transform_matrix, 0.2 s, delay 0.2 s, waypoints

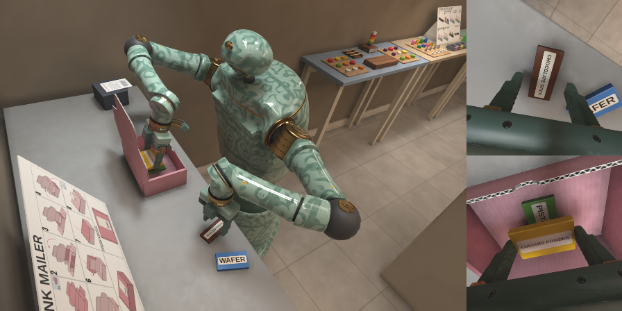R 474 -28 921, 25 -1 -97, 1 100 -1, 84. L 404 298 900, 1 0 -100, -30 95 -1, 62. Base. Camera 712 702 1636, -47 -58 -67, -84 53 13
right matrix: -0.969 0.012 0.246 0.474 0.009 1.000 -0.012 -0.028 -0.246 -0.009 -0.969 0.921; gripper: 0.084
left matrix: -0.954 -0.300 0.007 0.404 -0.300 0.954 -0.004 0.298 -0.006 -0.006 -1.000 0.900; gripper: 0.062
base: 0.000 0.000 0.000

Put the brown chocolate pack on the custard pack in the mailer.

right matrix: -0.969 0.010 0.248 0.473 0.008 1.000 -0.010 -0.029 -0.248 -0.008 -0.969 0.889; gripper: 0.083
left matrix: -0.956 -0.292 0.010 0.402 -0.292 0.956 -0.005 0.297 -0.008 -0.007 -1.000 0.872; gripper: 0.054
